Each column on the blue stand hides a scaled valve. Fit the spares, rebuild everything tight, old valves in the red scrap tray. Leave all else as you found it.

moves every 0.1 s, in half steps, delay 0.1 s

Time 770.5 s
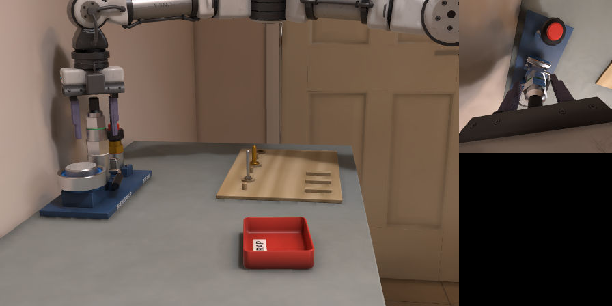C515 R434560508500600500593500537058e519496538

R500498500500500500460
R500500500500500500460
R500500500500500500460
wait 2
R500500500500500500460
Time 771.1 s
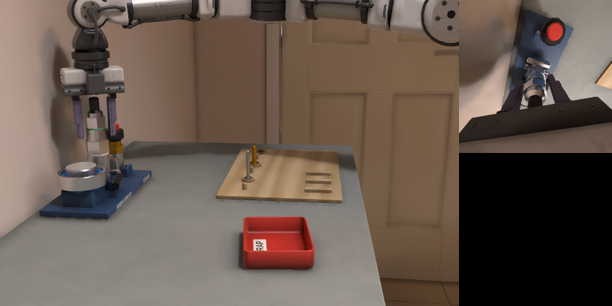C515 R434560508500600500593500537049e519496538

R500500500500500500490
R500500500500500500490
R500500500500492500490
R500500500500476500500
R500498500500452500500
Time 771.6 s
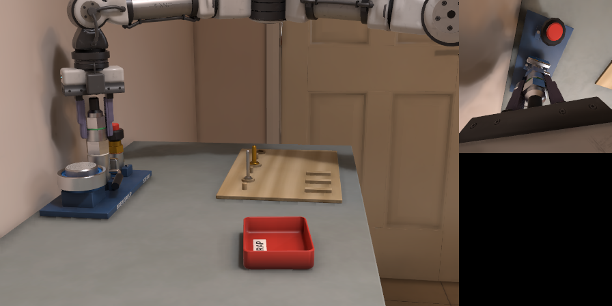C515 R434560508500600500593500537038e519496538

R500498500500426500500
R500498500500410500500
R500498500500404500500
R500498500500404500500
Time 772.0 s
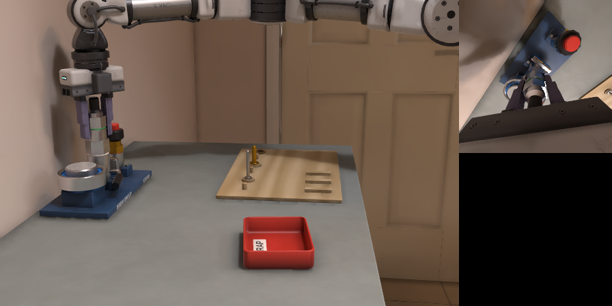C515 R434560508500600500567500574038e519496538

R500498500502404501500
R500498500502414501500
R500498500502432501500
R500498500500458500516
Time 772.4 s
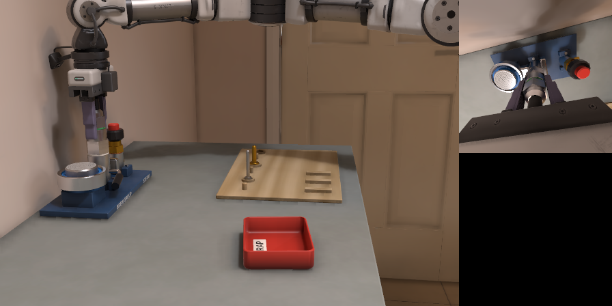C515 R434560508501600500510500600038e519497538

R500498500500480500500
hold
hold
hold
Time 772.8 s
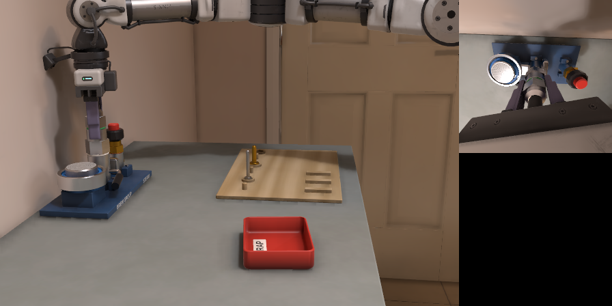C515 R434560508501600500490500600040e519498538

hold
R500502500500526500500
R500502500500570500500
R500500500500606500500
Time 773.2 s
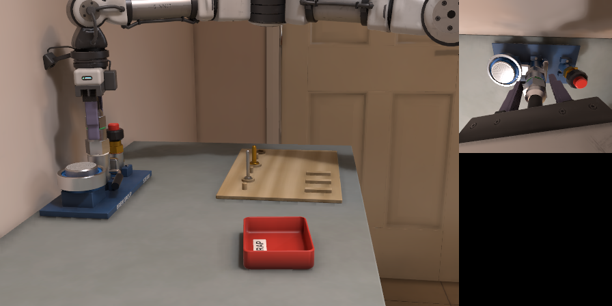C515 R434560508501600500495500600054e519497538

R500500500500620500500
R500500500500622500500
R500500500498622499500
R500500500498622499500
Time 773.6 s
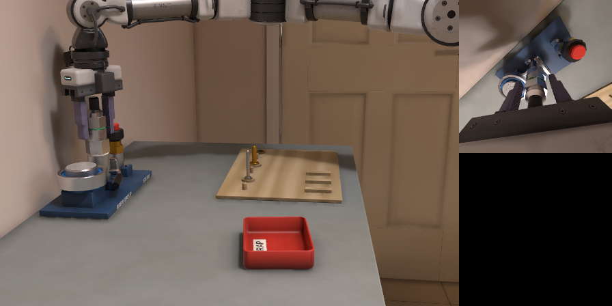C515 R434560508500600500566499575054e519496538

R500500500500622500500
R500500500500622500500
R500500500500622500500
R500500500498596499500
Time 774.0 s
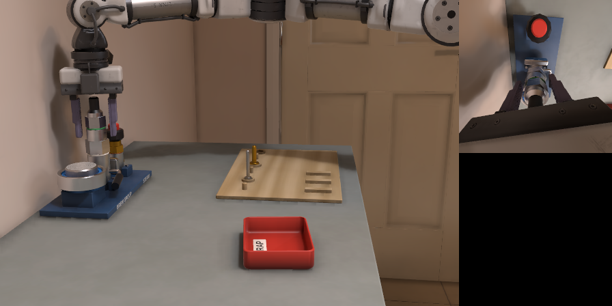C515 R434560508500600500600500502054e519495538

R500500500500552500500
R500500500500516500500
hold
R500500500500500500460
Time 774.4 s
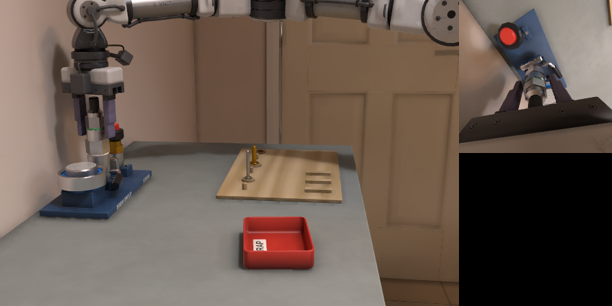C515 R434560508500600500591500459054e519495537

R500500500500500500460
R500500500500498500460
R500500500500498500460
R500500500500500500462
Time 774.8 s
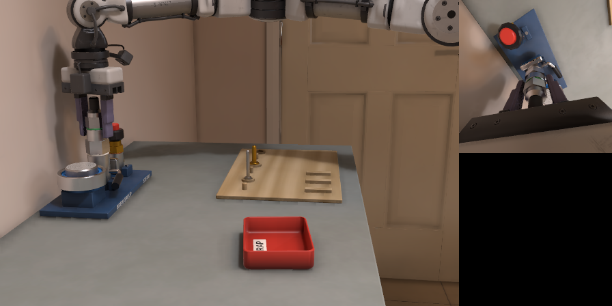C515 R434560508500600500591500459038e519495537

hold
hold
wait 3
R500500500500456500500
R500500500500414500500
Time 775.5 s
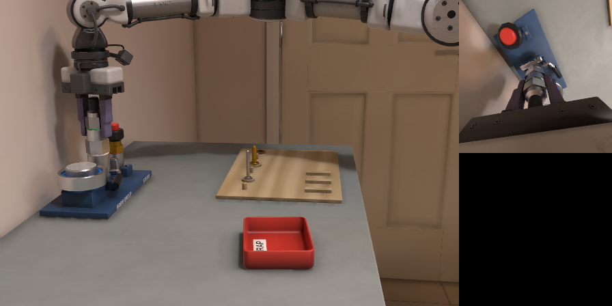C515 R434560508500600500591500459038e519495537

R500500500500390500500
R500500500500388500500
R500500500499386502500
R500500500499386502500
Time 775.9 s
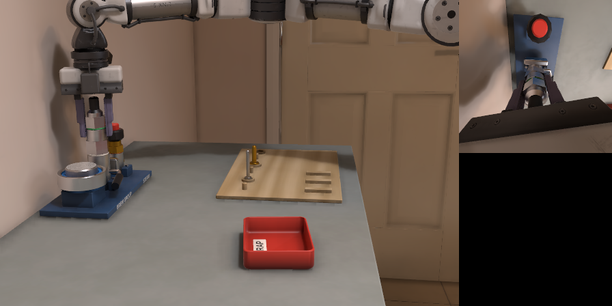C515 R434560508501600500597499523038e519496537

R500500500501388503500
R500500500501388503500
R500500500499388502500
R500500500499390502500
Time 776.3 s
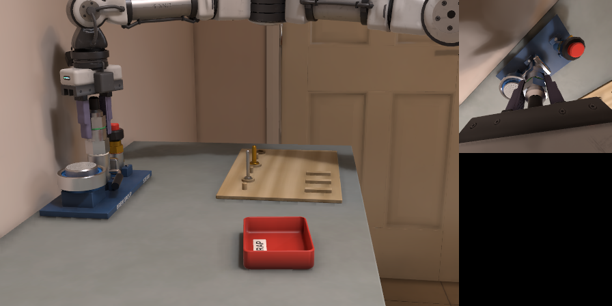C515 R434560508501600500554499584038e519497538

R500500500500412500500
R500500500500440500516
R500500500500468500500
hold
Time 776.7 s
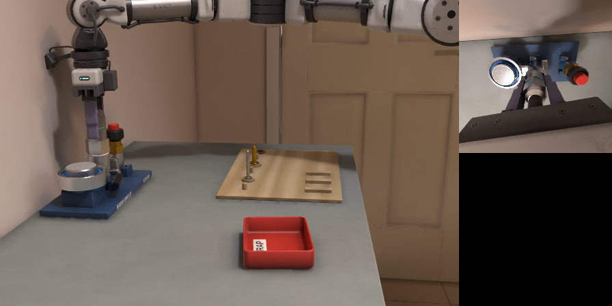C515 R434560508501600500496500600038e519498538

hold
hold
hold
R500500500500508500500
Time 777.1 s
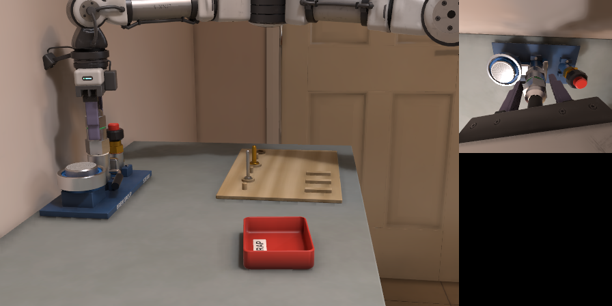C515 R434560508501600500490500600054e519498538

R500500500500546500500
R500500500500590500500
R500500500500616500500
R500500500500622500500
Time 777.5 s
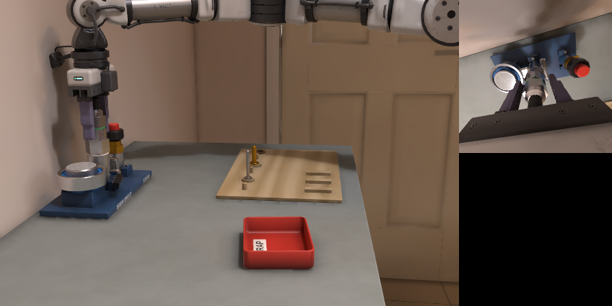C515 R434560508501600500529499596054e519497538

R500500500498622499500
R500500500498622499500
R500500500500622500500
R500500500500622500500
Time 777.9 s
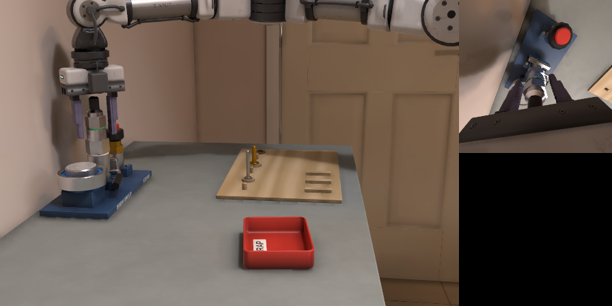C515 R434560508501600500586499552054e519496538

R500500500500622500500
R500500500500614500500
R500500500500576500500
hold
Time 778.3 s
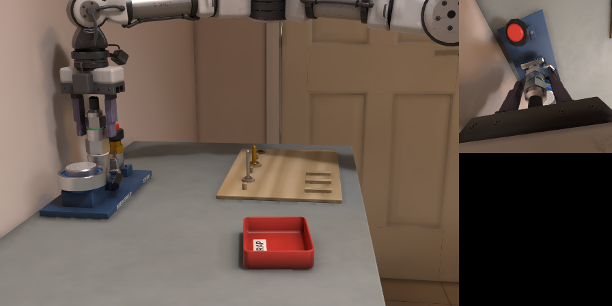C515 R434560508500600500594500465054e519495538

R500500500500506500500
R500500500500500500460
R500500500500500500460
R500500500500500500460
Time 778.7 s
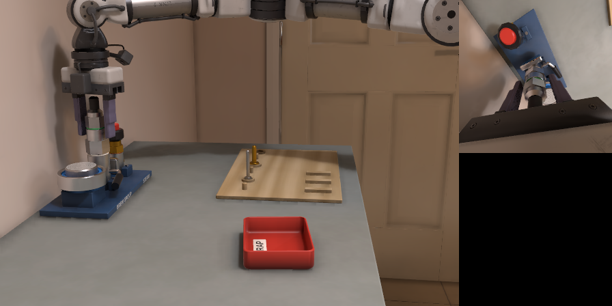C515 R434560508500600500591500459053e519495538

R500500500500500500460
R500500500500500500490
R500500500500500500490
R500500500500492500490
R500500500500456500500
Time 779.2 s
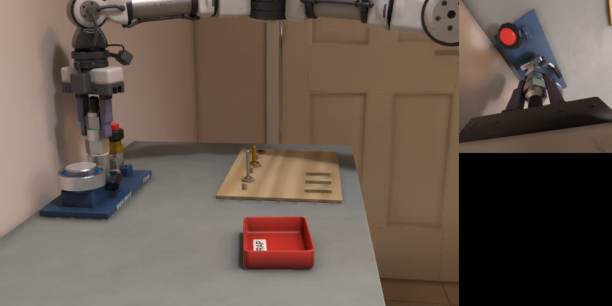C515 R434560508500600500591500459038e519495538

R500500500500416500500
R500500500500394500500
R500500500500388500500
R500500500500388500500
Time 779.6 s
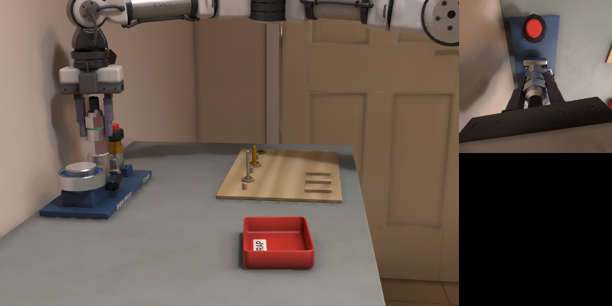C515 R434560508501600500600499504038e519496538

R500498500499386502500
R500498500499386502500
R500498500501386503500
R500498500501388503500
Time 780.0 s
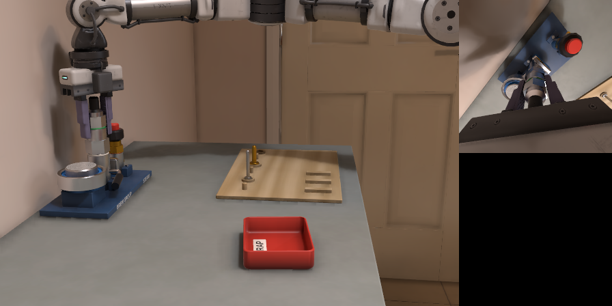C515 R434560508501600500561499579038e519497538

R500498500499392502500
R500498500500414500500
R500500500500440500516
R500500500500468500500
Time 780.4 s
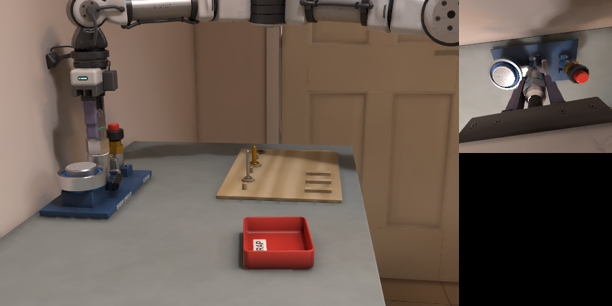C515 R434560508501600500500500600038e519498538

hold
hold
hold
hold
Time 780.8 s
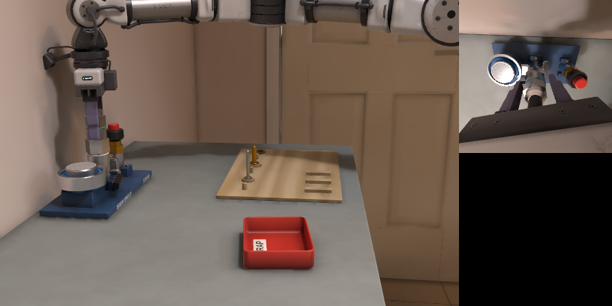C515 R434560508501600500490500600054e519498538

R500500500500508500500
R500500500500546500500
R500500500500590500500
R500498500500616500500
R500500500498622499500
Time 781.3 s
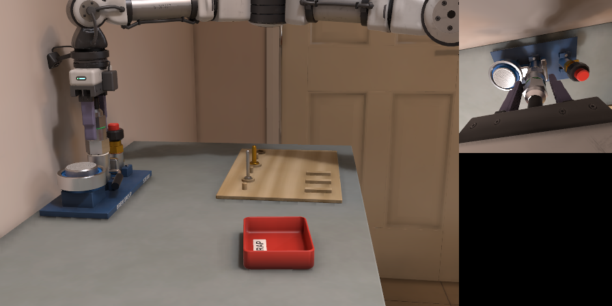C515 R434560508501600500520499598054e519498538

R500500500498622499500
R500502500500622500500
R500500500500622500500
R501500498500622500500
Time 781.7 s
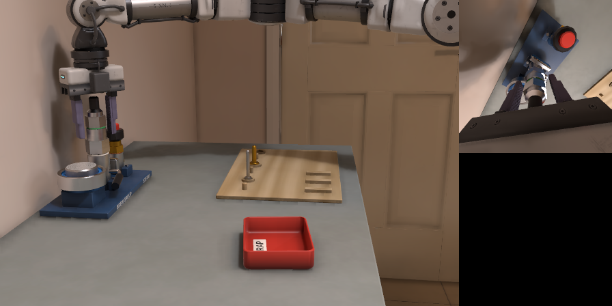C515 R434560508501600500586499551054e519497538

R500500500498622499500
R500500500500614500500
R499500502500576500500
hold
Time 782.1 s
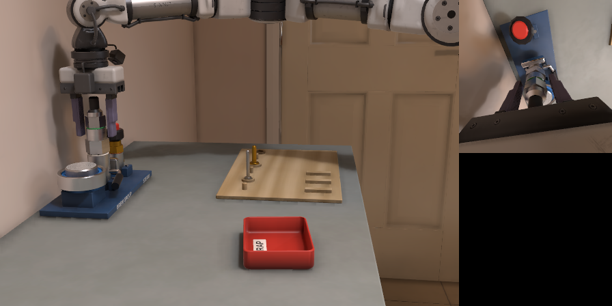C515 R434560508500600500596500472054e519496538

hold
R500500500500500500460
R500500500500500500460
R500500500500500500460
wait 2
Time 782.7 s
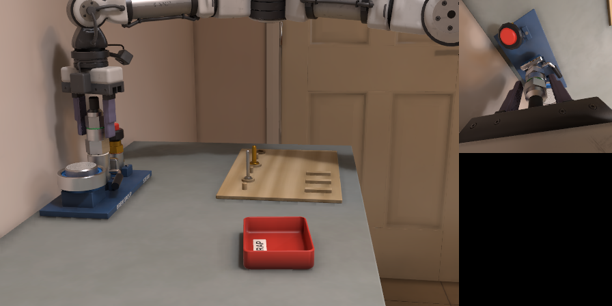C515 R434560508500600500591500459053e519495538

R500500500500500500462
R500500500500492500500
R500500500500456500500
R500500500500418500500
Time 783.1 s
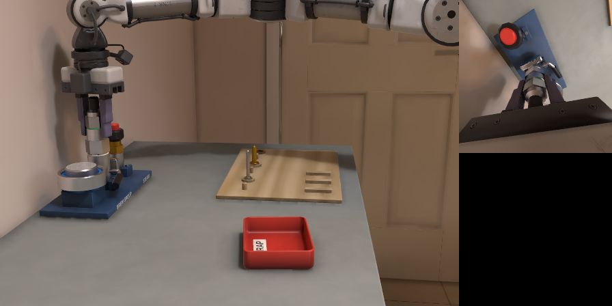C515 R434560508501600500592500460038e519495538

R500500500500394500500
R500498500499388502500
R500498500501386503500
R500498500501386503500
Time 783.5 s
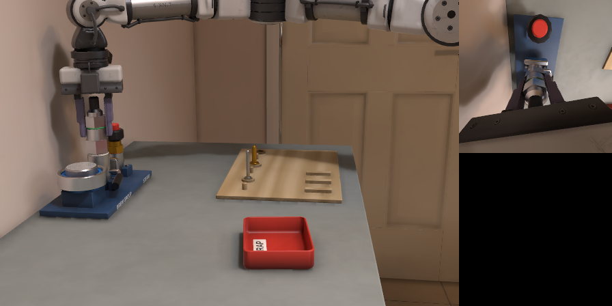C515 R434560508501600500599499513038e519496538

R500498500501388503500
R500498500499388502500
R500498500499388502500
R500498500499390502500
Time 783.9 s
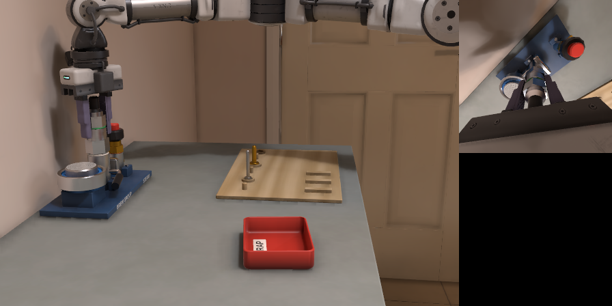C515 R434560508501600500554499584038e519497538

R500498500499412502500
R500498500499440502516
R500500500499468502500
hold
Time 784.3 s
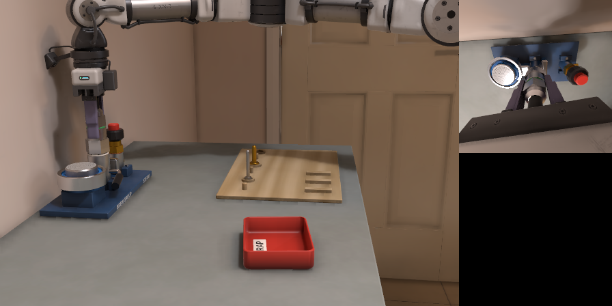C515 R434560508501600500499500600038e519498538

hold
hold
hold
R500500500500508500500
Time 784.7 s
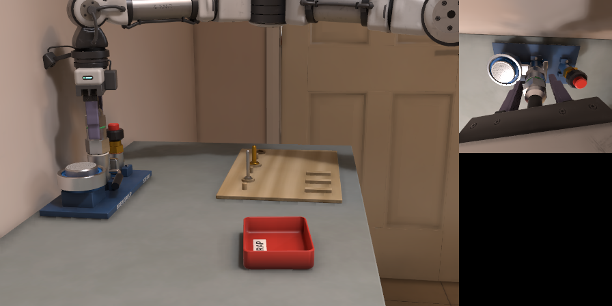C515 R434560508500600500490500600054e519498538

R500500500500546500500
R500500500500590500500
R500500500500616500500
R500498500498622499500
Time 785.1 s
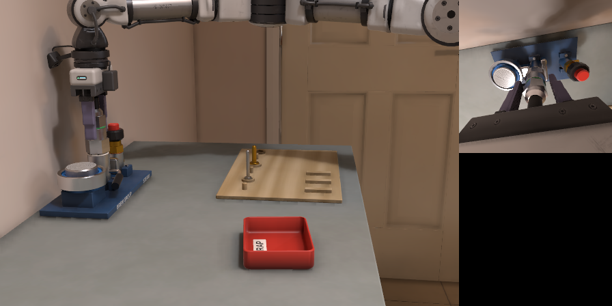C515 R434560508500600500509500600054e519498538

R500500500498622499500
R500500500498622499500
R500500500500622500500e499486497
R500500500500622500500
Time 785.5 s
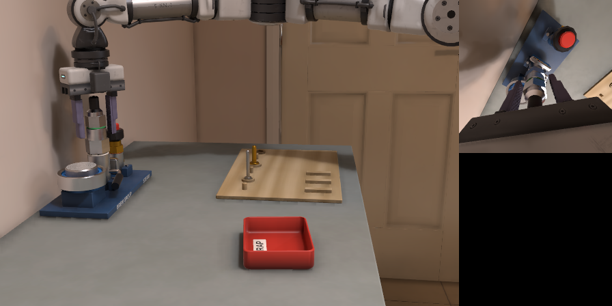C515 R434560508500600500586500552054e519497538

R500500500498622499500
R500500500498614499500
R500500500500576500500
R501500498500532500500
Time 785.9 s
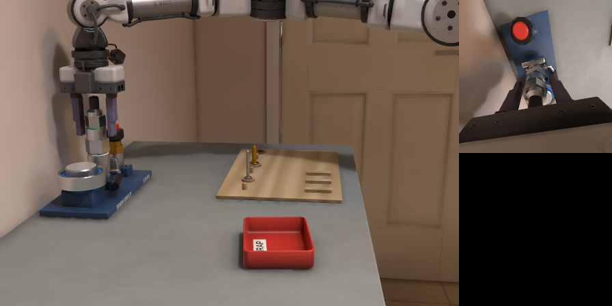C515 R434560508500600500596500472054e519495538

hold
R500500500500500500460
R499500502500500500460
R500500500500500500460
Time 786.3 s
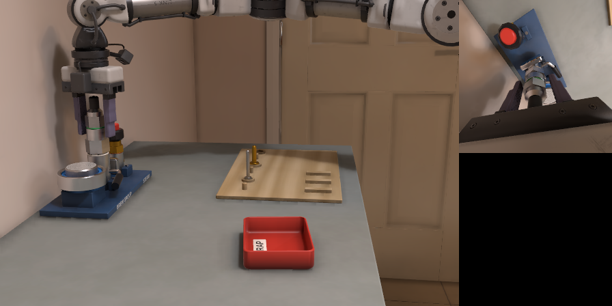C515 R434560508500600500591500459054e519494538

R500500500
R500500500500500500462
hold
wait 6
R500500500500456500500
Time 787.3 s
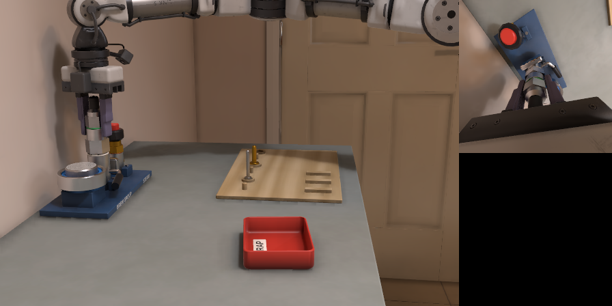C515 R434560508500600500591500459038e519494538

R500500500500414500500
R500500500500388500500
R500500500502388501500
R500500500502388501500
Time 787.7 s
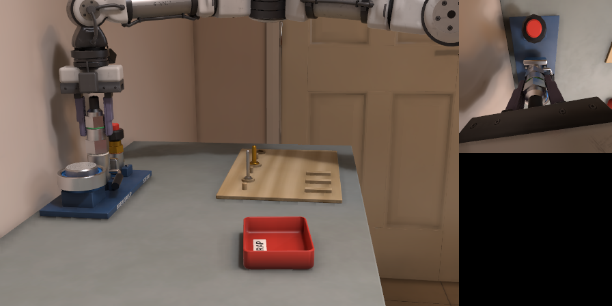C515 R434560508501600500599499514038e519495538

R500500500501388503500
R500500500499386502500
R500500500499386502500
R500500500499386502500
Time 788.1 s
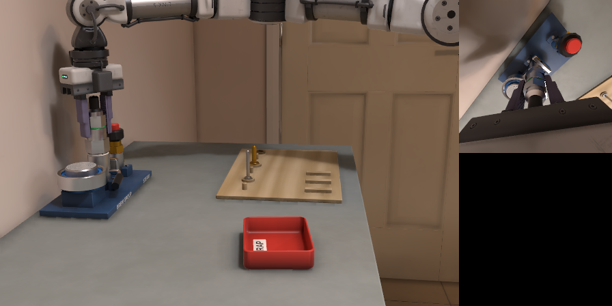C515 R434560508501600500561499579038e519496538

R500500500499392502500
R500500500499414502500
R500500500499440502516
R500500500499468502500
